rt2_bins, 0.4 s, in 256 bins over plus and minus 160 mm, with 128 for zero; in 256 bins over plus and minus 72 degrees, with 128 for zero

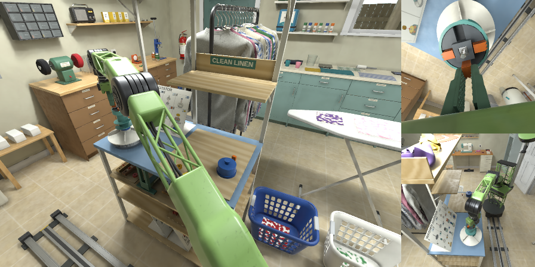R 1056 357 247, -1 0 -100, -100 1 1, 13. Base. Head -17 33. Camera 25 169 667, 80 -25 -55, -29 -96 0

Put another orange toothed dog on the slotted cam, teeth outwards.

0 128 128 120 128 128 128 255 128 128 128 128 128
